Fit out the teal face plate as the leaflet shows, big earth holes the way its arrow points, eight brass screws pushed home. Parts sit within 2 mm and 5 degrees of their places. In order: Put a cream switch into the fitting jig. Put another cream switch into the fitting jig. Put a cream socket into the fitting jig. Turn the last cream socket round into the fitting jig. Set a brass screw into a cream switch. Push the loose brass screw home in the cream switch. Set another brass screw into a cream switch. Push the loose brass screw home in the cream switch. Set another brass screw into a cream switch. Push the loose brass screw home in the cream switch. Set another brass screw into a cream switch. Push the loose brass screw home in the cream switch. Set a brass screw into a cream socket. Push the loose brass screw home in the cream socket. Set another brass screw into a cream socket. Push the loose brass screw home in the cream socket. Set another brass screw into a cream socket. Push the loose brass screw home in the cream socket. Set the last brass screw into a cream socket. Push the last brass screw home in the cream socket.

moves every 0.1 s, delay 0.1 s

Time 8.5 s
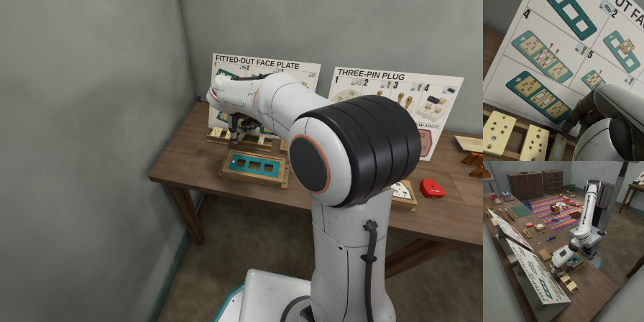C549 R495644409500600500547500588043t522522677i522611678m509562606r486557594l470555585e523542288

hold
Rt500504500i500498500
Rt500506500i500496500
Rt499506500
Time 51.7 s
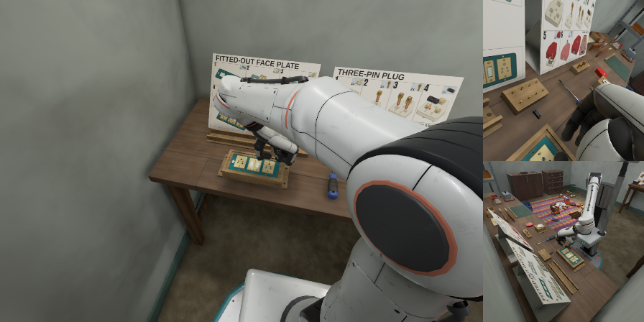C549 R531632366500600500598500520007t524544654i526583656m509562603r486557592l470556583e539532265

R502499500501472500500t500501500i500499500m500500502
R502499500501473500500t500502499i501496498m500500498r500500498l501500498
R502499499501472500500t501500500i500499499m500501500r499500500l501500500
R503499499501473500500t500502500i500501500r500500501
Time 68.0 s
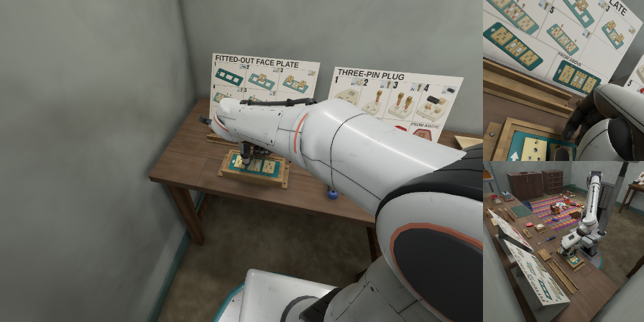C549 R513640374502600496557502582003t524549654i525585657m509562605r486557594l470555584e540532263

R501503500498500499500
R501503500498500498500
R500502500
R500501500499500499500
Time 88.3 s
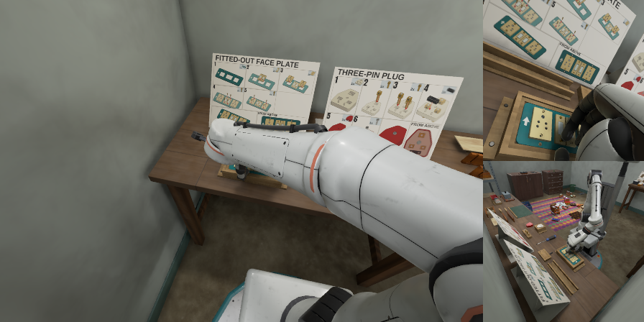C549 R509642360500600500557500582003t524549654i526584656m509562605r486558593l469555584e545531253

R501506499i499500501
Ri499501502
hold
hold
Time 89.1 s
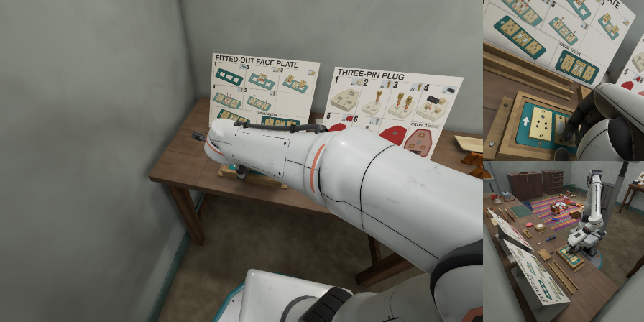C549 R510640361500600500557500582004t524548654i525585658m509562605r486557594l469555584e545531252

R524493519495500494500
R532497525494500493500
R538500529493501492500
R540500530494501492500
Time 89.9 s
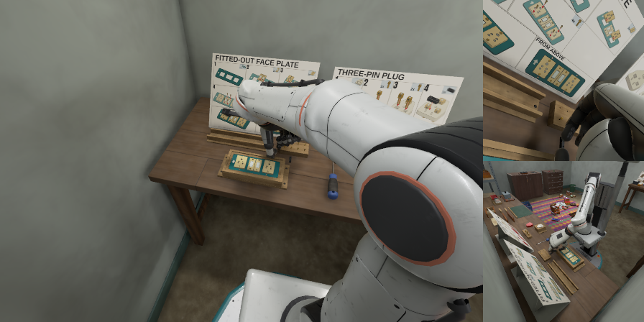C549 R540637382520596480558505581004t524548654i525585657m509562605r486557594l469555584e539534274

R539500529494500491500
R535501526494500491500
R529504522495500491500
R520507516495500492500
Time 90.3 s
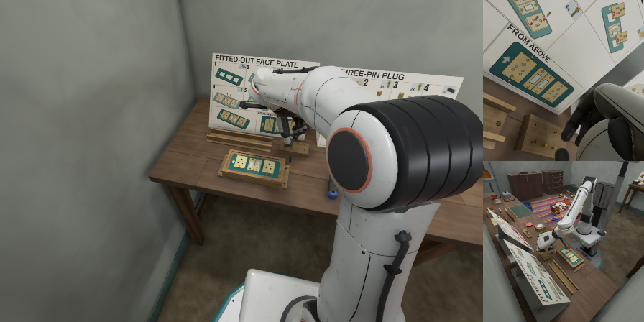C549 R550639394531590470559507581004t524548654i525585657m509562605r486557594l469555584e532541290

R511509509497500494500
R504508503499500496500
R501505499
hold
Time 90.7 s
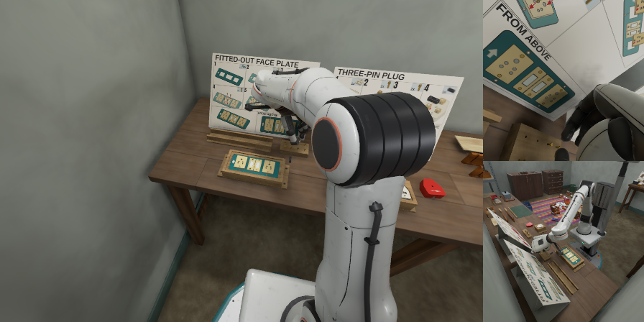C549 R554643397537586466560506580004t524548654i525585657m509562605r486557594l469555584e531544295

hold
hold
R500503501
R499506502
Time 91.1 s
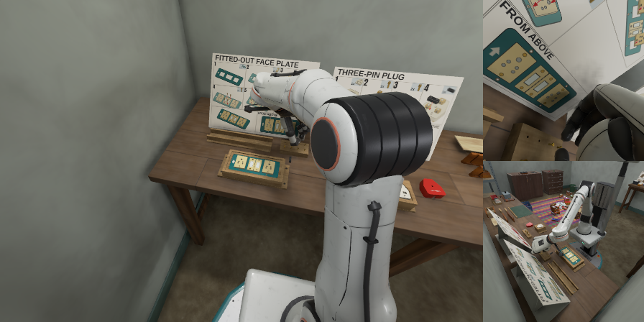C549 R554643398537586466559506580004t524548654i525585657m509562605r486557594l469555584e531544295

R499507501
R500505499
R501504499
R501502499
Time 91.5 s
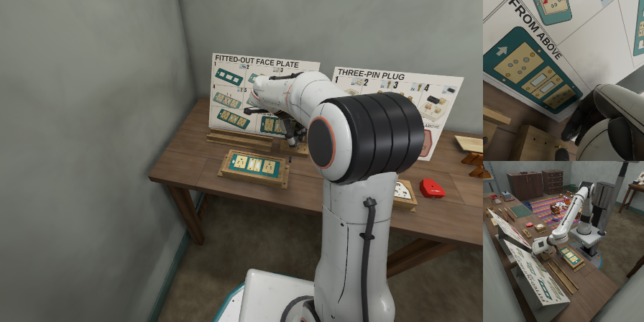C549 R554647398537586466560506580004t524548654i525585657m509562605r486557594l469555584e531545297

R501501499
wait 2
Rt500502500i501496499m499500501
Rt500505500i501494499
hold
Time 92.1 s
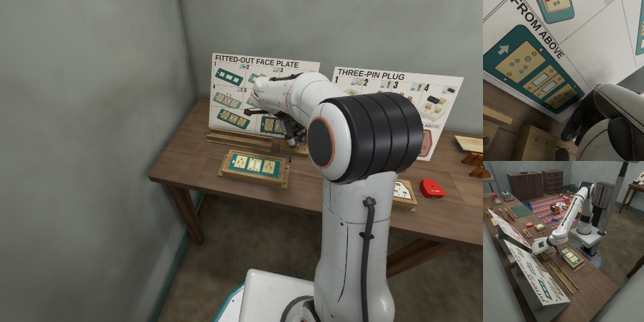C549 R554647398537586466559506580000t524550654i526582657m508561605r486557594l469555584e531545297

Rt500504500i501495500
Rt500503500i501495500
Ri501495500
Rt500503500i500496500
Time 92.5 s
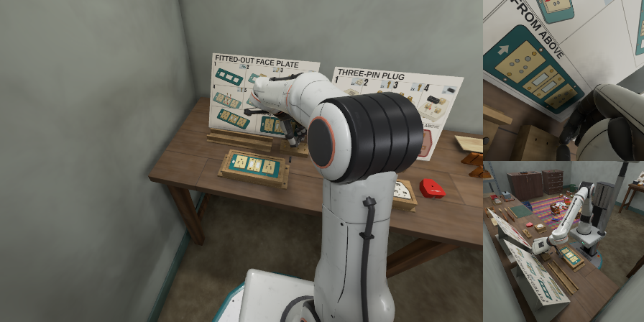C549 R554647398537586466559506580000t524555654i527577657m508561606r486557594l469555584e531545297

Rt500504500
Rt500499500i500499500
Rt501500499i500498498m501500498r500501498l501500499
Rm501500496r500501497l501500498
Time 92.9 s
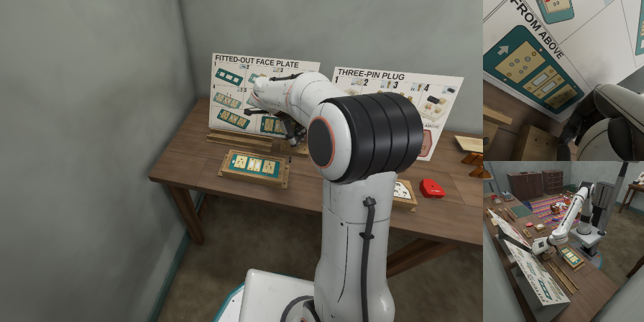C549 R554647398537586466559506580000t524555655i527575657m508561605r486557593l469555584e531545297

Rt501502499i500498499r500501496l501501497
Rm500500497
Rt500502500r500500498l500500498
Rl500500499
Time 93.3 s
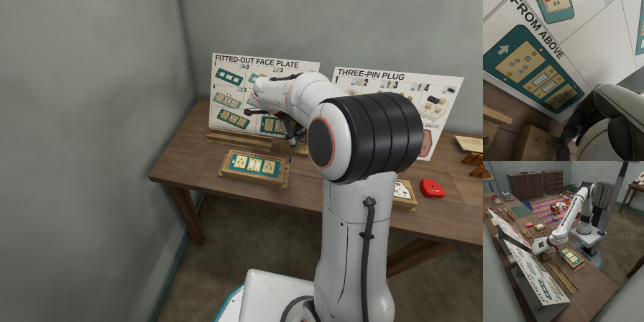C549 R554647398537586466559506580000t524555654i527575657m509562601r486558590l470556581e531545297

R500498499m500500499
R500496499
R501492499
R501488499
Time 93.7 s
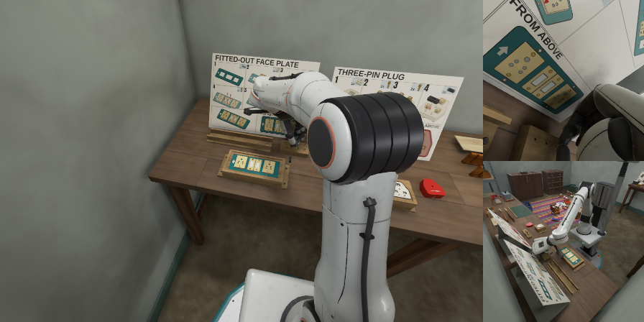C549 R554646398537586466559506580000t524555655i527575657m509562600r486557589l470556580e531545296

R500482498
R496477496500500501500
R484482488
R471491479501500501500
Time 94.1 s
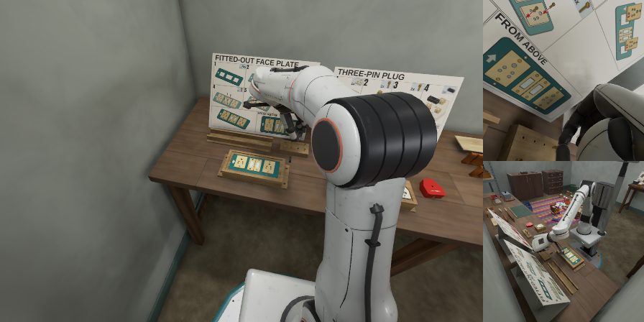C549 R552638397537587467559506580000t524555655i527575657m509562600r486557589l470556580e531544294

R462498474501500501500
R459499473
R458500472500501502500
R459499472
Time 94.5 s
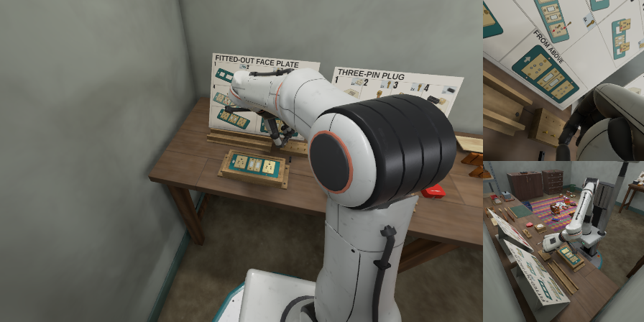C549 R535637387536588468559505581000t524555655i527575657m509562600r486557589l470556580e528540286

R461499473499500502500
R465500475499500502500
R472500480
R478501484
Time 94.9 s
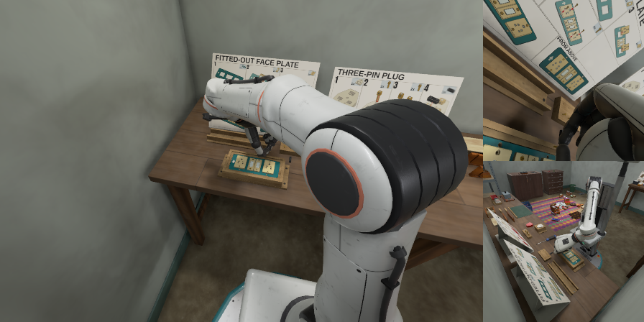C549 R524636375534589469559505581000t524555655i527575657m509562600r486557589l470556580e531537279

R487503491
R494504495
R499503498500500501500
R500501499500500501500
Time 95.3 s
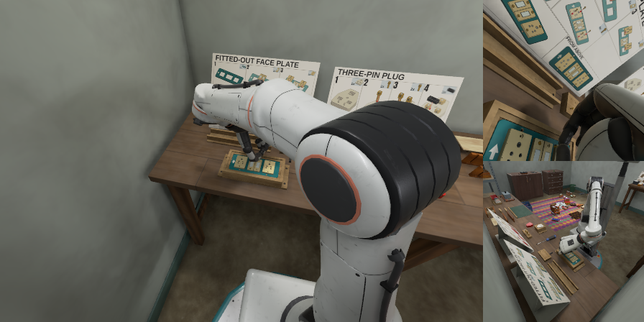C549 R520637372534589469559506580000t524555655i527575657m509562600r486557589l470556580e530537279

hold
hold
hold
R500501500
R499504500
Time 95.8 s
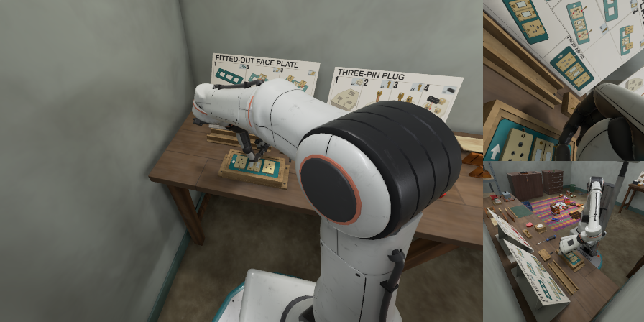C549 R520637372533589468559506580000t524555655i527575657m509562600r486557589l470556580e530537279

R499504500
R501502499
R502501499
R502501499
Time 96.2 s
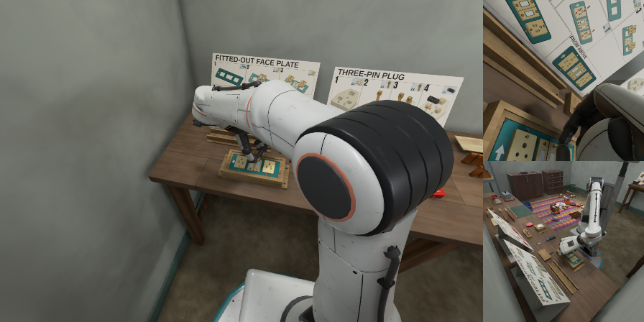C549 R513640373534589468559506580000t524555655i527575657m509562600r486557589l470556580e523539280

R502502499
R501502499
hold
hold
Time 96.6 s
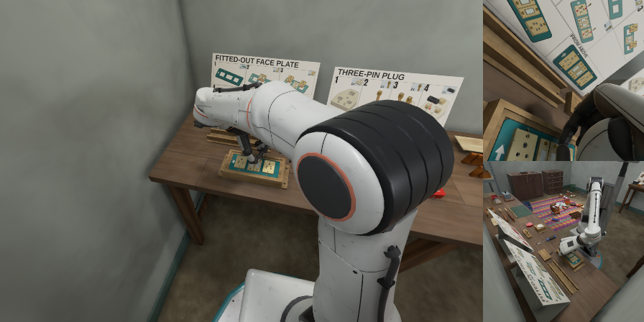C549 R520640372533589468559506580000t524555655i527575657m509562600r486557589l470556580e530537280

R501500499
hold
hold
R501498500
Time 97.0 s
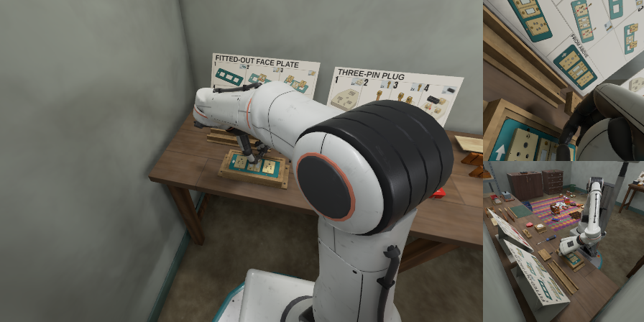C549 R520640372533589468559506580000t524555655i527575657m509562600r486557589l470556580e530537280

R501497500
R501494499
R500492499
R500494499
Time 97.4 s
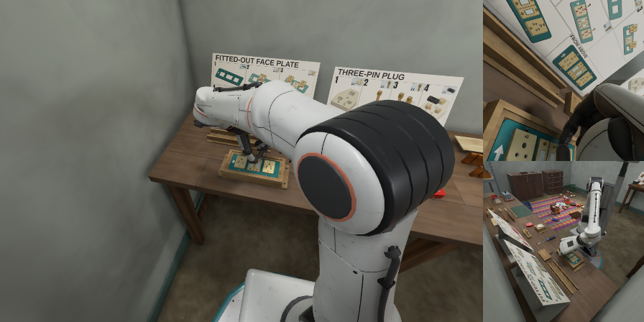C549 R514641373533589468559506580000t524555655i527575657m509562600r486557589l470556580e523539280

hold
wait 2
R500500500
R499502500
R500503499
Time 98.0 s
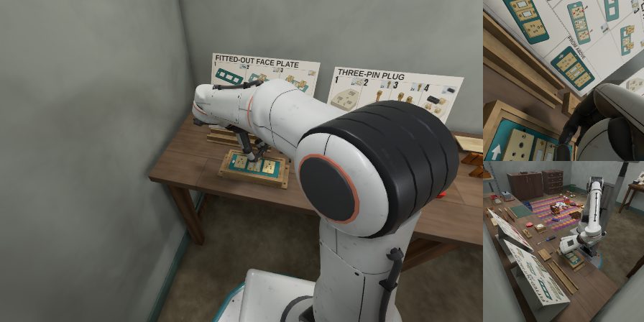C549 R520638372533589468559506580000t524555655i527575657m509562600r486557589l470556580e530537280

R501502499
R502501499
R502501499
R501502499
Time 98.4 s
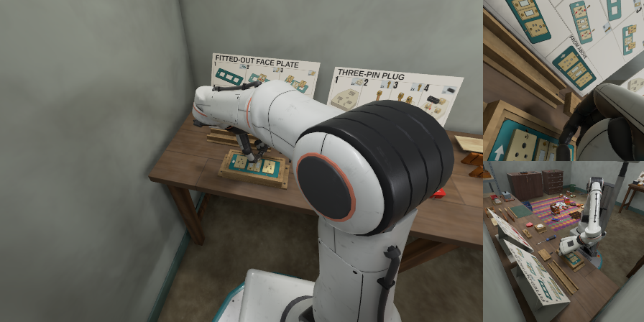C549 R520639372533589468559506580000t524555655i527575657m509562600r486557589l470556580e530537280

R501502499
hold
hold
R499500500501500501500
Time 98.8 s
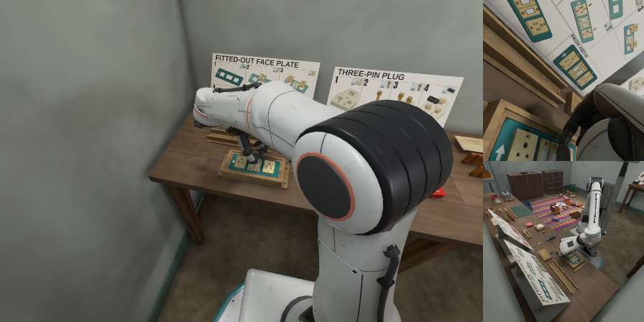C549 R520640372533589468559506580000t524555655i527575657m509562600r486557589l470556580e530537280

R498501500502500502500t500503498i500498499m500500499r500501499l501500499
R499501499503500504500m500501498r500501498
R500501498505500506500l500500498
R502500498508500509500m500500498r500500498
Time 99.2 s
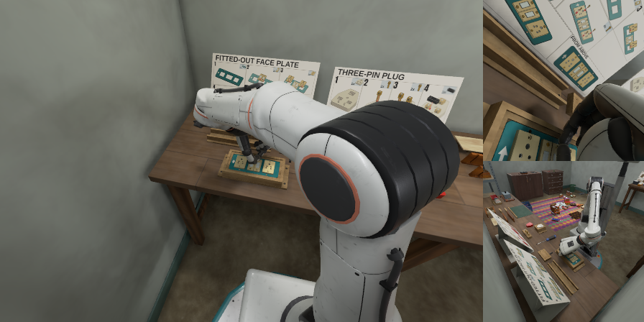C549 R519641373531591471559506580000t524555654i527575657m509562599r486558588l470556580e530537279

R503501498511499512500
R503501498512499514500
R503500497511500513500
R501500497507500508500
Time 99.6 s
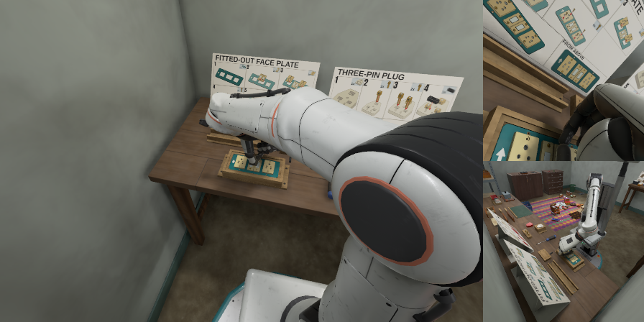C549 R519642373515598484557504582000t524555654i527575657m509562597r486558586l469556578e537533269

R499501499
R500502500
R502503501
R504503500
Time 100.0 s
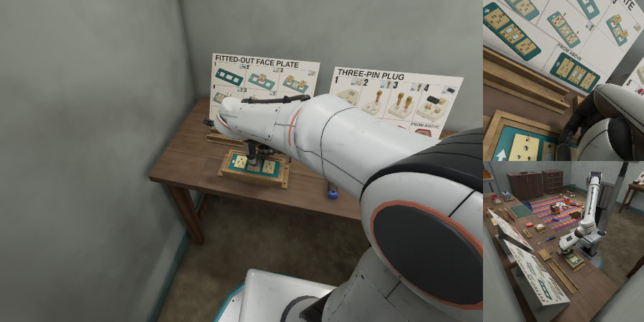C549 R518642373508599491557503582000t524556654i527574656m509562597r486558586l469556578e539532265

R504503499
R502504497
R501505497
R500505498
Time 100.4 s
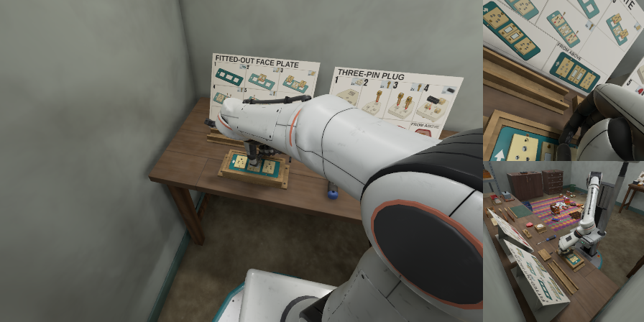C549 R519643373508599491557503582000t524556653i527574656m509562597r486558586l469556578e539532265

R500505500
hold
R502503499t500502500
R502501498t500501500i500499500
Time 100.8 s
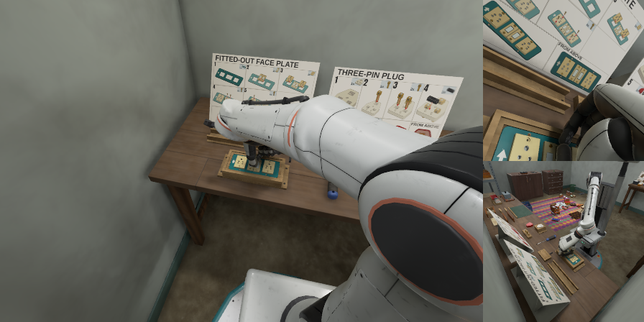C549 R518643373508599491557503582000t523555654i527574656m509562597r486558586l469556578e539532265

R502499498t500499500i500501500
R502498499i500502500
Rt500497500i500503500
R501495498t500497500i499503500
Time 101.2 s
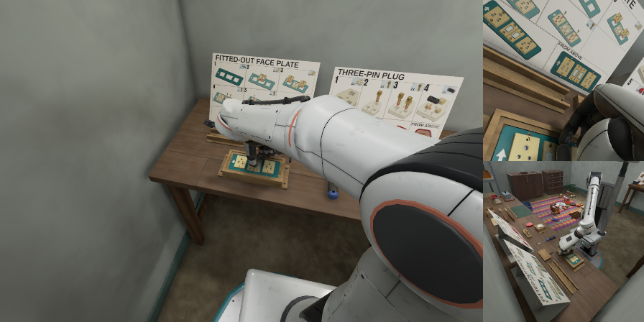C549 R519643373508599490557503582000t523555654i527575656m509562597r486558586l469556578e539532265

R500493497500500501500t501494500i499508500m500500503r500500502l500500502
R499494495503500503500r500500503
R498497492505500504500t500498501i499505501m500500503r500498504l501499504
R498498491506500505500t500500501m499500503r500500503l501499504
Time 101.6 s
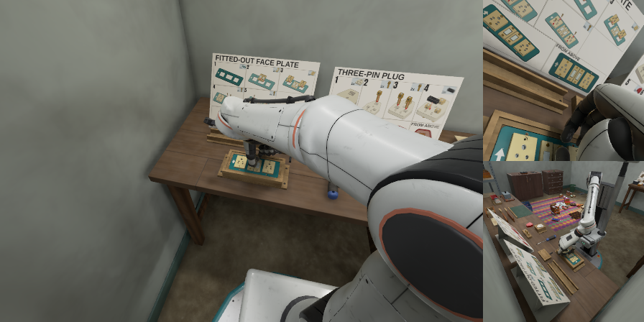C549 R518641372507599492557503582002t524549654i526582656m509562600r486558588l469556580e540532262

R499499493506500505500m499500503r500500503
R500501496504500504500i500501500m500500503r500500503l500500502
R501503499m500500503
R501504500
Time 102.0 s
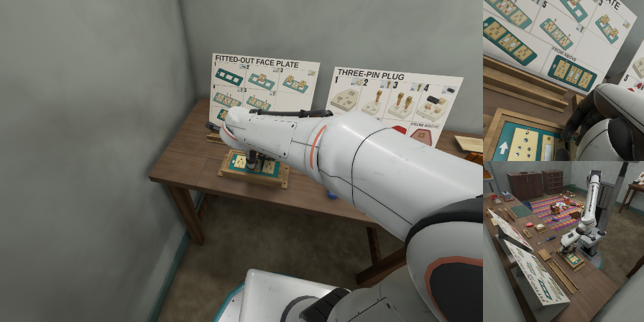C549 R517641370500600500557500582003t524549655i525585657m509562603r486557593l469555584e543531256

R501505499
R501506499
R501506499
R500504499
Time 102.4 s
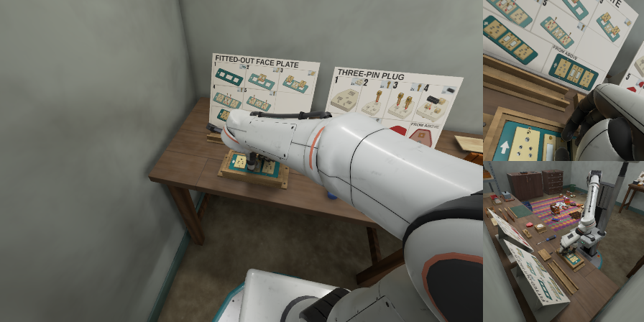C549 R517643370500600500557500582002t524549655i526584655m509561605r486557594l469555584e543531257

hold
Ri499501502
hold
R501502499i499501503
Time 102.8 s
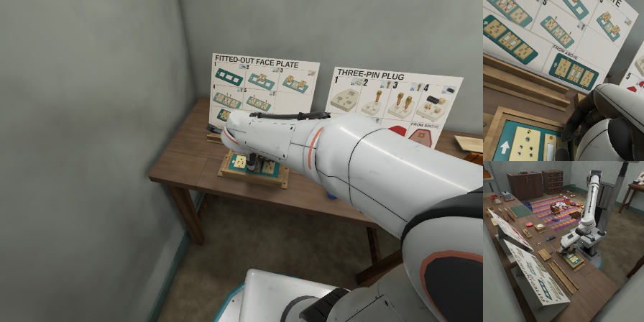C549 R517643370500600501557500582002t524549655i526584655m509561605r486557594l469555584e543531257

R501496499
R502489499499500499500
R507486503498500498500
R514487508497500496500i500499499
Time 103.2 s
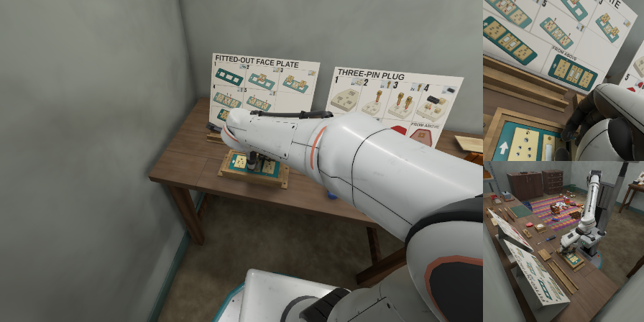C549 R518640370501600500557500582003t524549655i525585658m509561605r486557594l469555584e544531256

R524492514495500494500
R531497517493500493500
R536499520493501493500i500500499
R539500521494501492500
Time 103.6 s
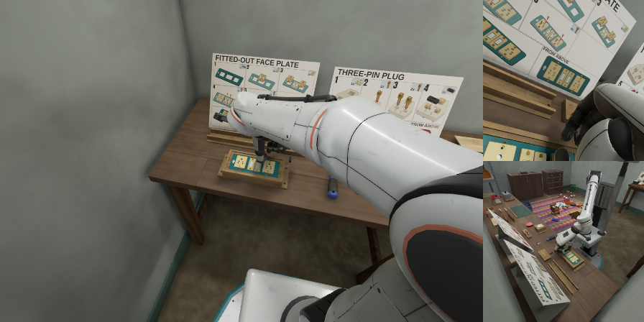C549 R527637375508599492557502582003t524549655i525585657m509561605r486557594l469555584e542531261

R539500522494500492500
R540500522494500492500
R541500522494501491500
R540500521494501491500
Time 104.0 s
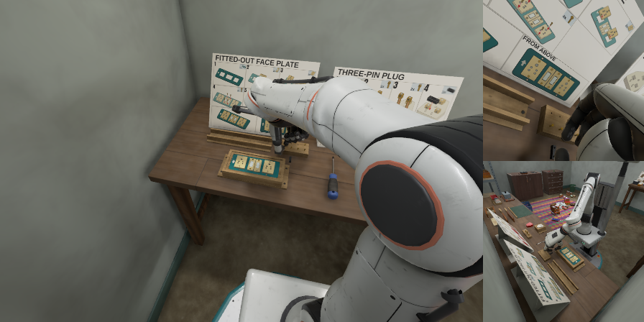C549 R544637384518597482558505581003t524549655i525585657m509562605r486557594l469555584e541534272

R537499520494500491500
R535500519494500491500
R527504515495500491500
R519509511495500492500
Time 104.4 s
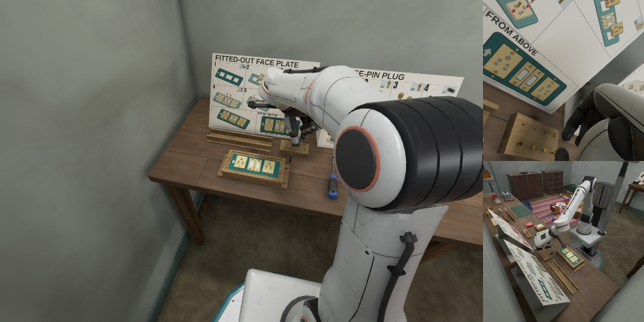C549 R557639394531590470559506580003t524549655i525585657m509562605r486557594l469555584e534541289

R509509506497500494500
R504508502498500496500
R501504499
R500501499
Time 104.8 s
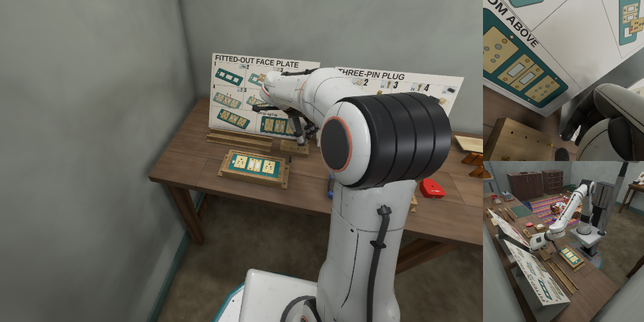C549 R560643396537586466560506580003t524549655i525585657m509562605r486557594l469555584e534543293

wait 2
Rm499500501
hold
R500500499i501500500
R500503500
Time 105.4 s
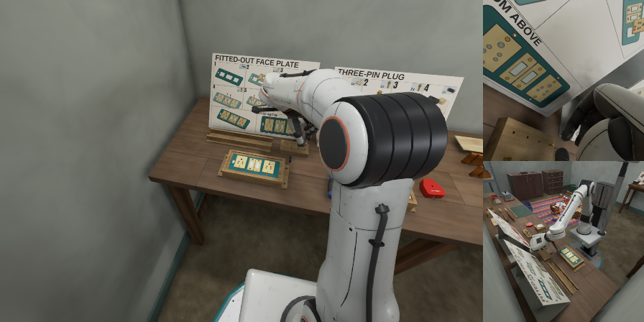C549 R560643396537586466560506580003t524549655i525585657m508561606r486557594l469555584e534543294

R499506501
R499506501
R500505500
R501503499
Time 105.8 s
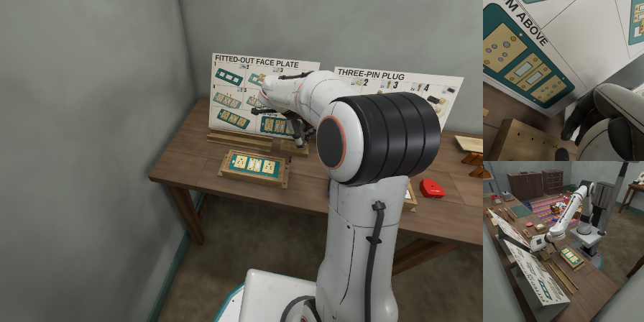C549 R560646397537586466560506580003t524549655i526585657m508561606r486557594l469555584e533544295

R501502499i499500500m501500500
R500501499
hold
hold
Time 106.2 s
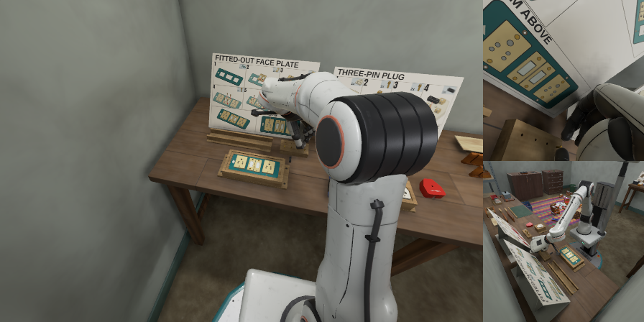C549 R560647397537586466560506580003t524549655i526585657m509561606r486557594l469555584e533544296

Rt500503500i500497500
Rt500505500i500495500
Ri500495500
Rt500504500i500495500
Rt500503500i501495500
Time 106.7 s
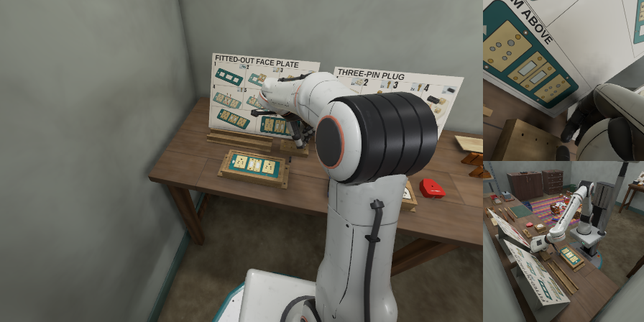C549 R560647397537586466560506580000t524553655i526581657m509561605r486557594l469555584e533544296

Rt500503500i501494500
Rt500504500
Rt500500499i500499499
Rt500501499i500498499m500501498r499501498l501500499
